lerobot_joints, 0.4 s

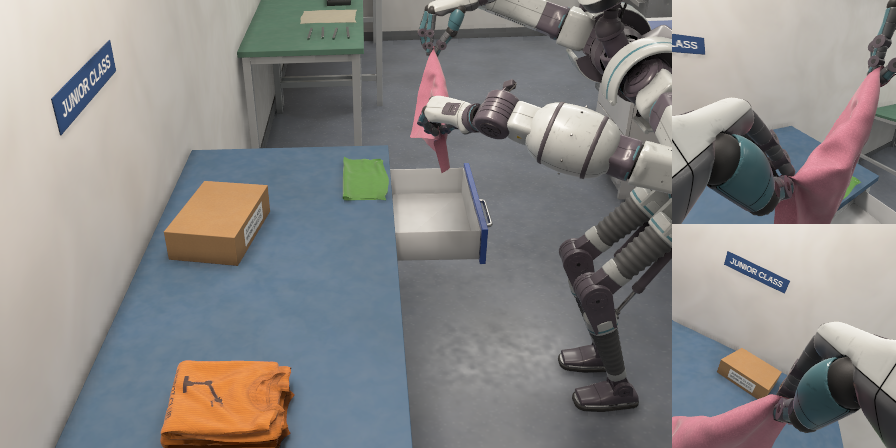R joints 138 23 -72 118 59 -98 91, 641 120 1289, 31 18 -93, 95 0 32, 0, tips 21 50 154, 25 65 155, 7 60 154. L joints 70 86 -29 115 127 -42 4, 637 322 1152, 2 -68 -73, -90 30 -31, 0, tips 21 -51 151, 29 -68 154, 6 -65 152. Torso joints 395. Base. Camera 835 2038 1892, 4 -86 -51, -100 -2 -4
{"right_j1.pos": 137.6, "right_j2.pos": 22.8, "right_j3.pos": -72.3, "right_j4.pos": 117.9, "right_j5.pos": 59.1, "right_j6.pos": -97.9, "right_j7.pos": 91.1, "right_grip.pos": 0, "right_thumb_x.pos": 20.8, "right_thumb_y.pos": 49.8, "right_thumb_z.pos": 153.8, "right_index_x.pos": 25.4, "right_index_y.pos": 65.3, "right_index_z.pos": 155.2, "right_middle_x.pos": 6.5, "right_middle_y.pos": 59.8, "right_middle_z.pos": 153.9, "left_j1.pos": 70.0, "left_j2.pos": 86.4, "left_j3.pos": -28.8, "left_j4.pos": 114.9, "left_j5.pos": 127.4, "left_j6.pos": -42.2, "left_j7.pos": 3.7, "left_grip.pos": 0, "left_thumb_x.pos": 20.7, "left_thumb_y.pos": -51.0, "left_thumb_z.pos": 151.0, "left_index_x.pos": 29.0, "left_index_y.pos": -67.8, "left_index_z.pos": 153.7, "left_middle_x.pos": 6.4, "left_middle_y.pos": -65.3, "left_middle_z.pos": 152.4, "t1.pos": 394.8, "forward.pos": 0.0, "left.pos": 0.0, "turn_left.pos": 0.0}

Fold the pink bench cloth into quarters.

{"right_j1.pos": 137.6, "right_j2.pos": 22.8, "right_j3.pos": -72.3, "right_j4.pos": 117.9, "right_j5.pos": 59.1, "right_j6.pos": -98.0, "right_j7.pos": 91.1, "right_grip.pos": 0, "right_thumb_x.pos": 24.8, "right_thumb_y.pos": 78.8, "right_thumb_z.pos": 142.0, "right_index_x.pos": 28.3, "right_index_y.pos": 45.0, "right_index_z.pos": 146.4, "right_middle_x.pos": 6.5, "right_middle_y.pos": 52.5, "right_middle_z.pos": 150.3, "left_j1.pos": 70.0, "left_j2.pos": 86.5, "left_j3.pos": -28.8, "left_j4.pos": 114.9, "left_j5.pos": 127.4, "left_j6.pos": -42.2, "left_j7.pos": 3.7, "left_grip.pos": 7, "left_thumb_x.pos": 21.7, "left_thumb_y.pos": -37.0, "left_thumb_z.pos": 152.1, "left_index_x.pos": 30.1, "left_index_y.pos": -81.8, "left_index_z.pos": 153.7, "left_middle_x.pos": 6.3, "left_middle_y.pos": -79.4, "left_middle_z.pos": 153.5, "t1.pos": 394.8, "forward.pos": 0.0, "left.pos": 0.0, "turn_left.pos": 0.0}
